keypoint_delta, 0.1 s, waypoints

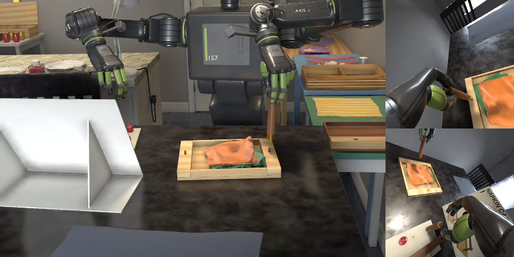R -237 371 1303, 0 100 0, 61 0 -79, 42, tips 15 19 124, 24 75 125, 6 76 125, -10 40 66, -21 39 60. L 198 380 1227, 0 100 0, -30 0 95, 14, tips 15 -32 124, 24 -62 125, 6 -61 125, -10 -43 56, -22 -42 51. Base. Camera 1482, -2 35 94, 100 4 0

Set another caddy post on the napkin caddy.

R496554500503500497497500504t500501500i500499500m500499500r500500500l500500500 L500500500505499486496499514t502485496i498509497m500504499r500500500l501501501 B500500500
